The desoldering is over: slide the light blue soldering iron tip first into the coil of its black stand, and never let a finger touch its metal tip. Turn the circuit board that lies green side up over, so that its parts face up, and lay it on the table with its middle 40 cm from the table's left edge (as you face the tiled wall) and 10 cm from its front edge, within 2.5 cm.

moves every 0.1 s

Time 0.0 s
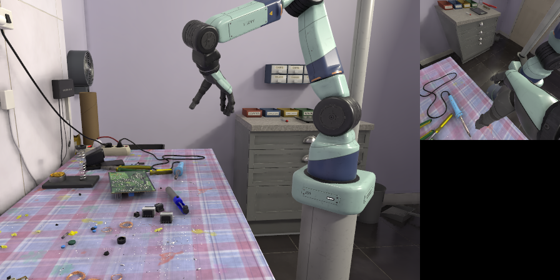C513 R500528484469591527584514552096t515488623i521606624m504606625r487607622l472604602e571442494

hold
hold
Ri501500500r500489501l500498501
Ri502500500m501500500r500458494l502476507
Rm502500500r502437467l506446496
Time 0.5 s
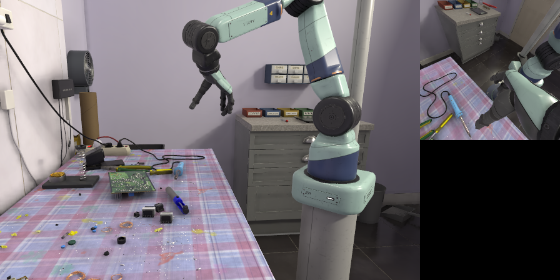C513 R500528484469591527584514552096t515488623i523605624m505606625r487575619l473587608e571442494

Rm502500500r503451448l507440468
Ri501500500l505464455
Rl501490466
Rl500501485
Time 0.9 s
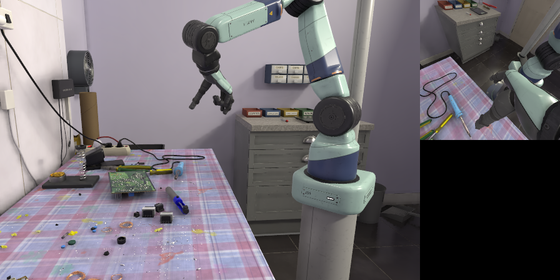C513 R500528484469591527584514552096t515488623i524605624m506606625r490539571l479538564e571442494

Rt500501500i500499500m500499500r500501495
R499501501502497500500t500512501i500485501m500488500l500501497
R497502503504491499500i500485501
R495504505508484498500t500514501i500488500m500488500
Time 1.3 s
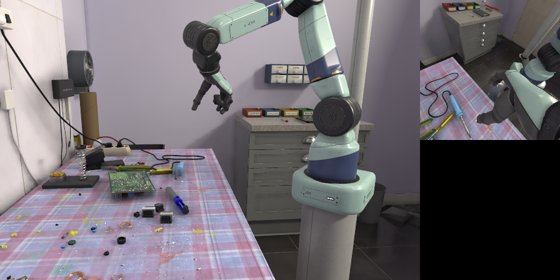C513 R500528484468590528582512556079t515499624i524591625m506595625r490540566l478539560e571442494

R493505508511479497500t500512500i500489500m500488500
R492506509513475497500t500513500i500488500m500488500
R492506511514472497500t500512500i500489500m500488500
R491507511514470496500t500504500i500495500m500495500e506498497
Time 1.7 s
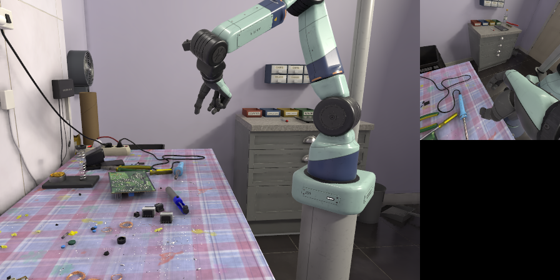C513 R497530488462587531563500577050t515514625i524577625m506580625r490540566l478539559e571442493

R491508511514469495500t500503500i500498500m500495500e508498498
R490509512513469494500t500503500i500499500m500496500e508498500
R490511512512469493500t500502500i500498500m500498500
R490512513511469492500t500509499i500494499m500495499r500500498l501500498
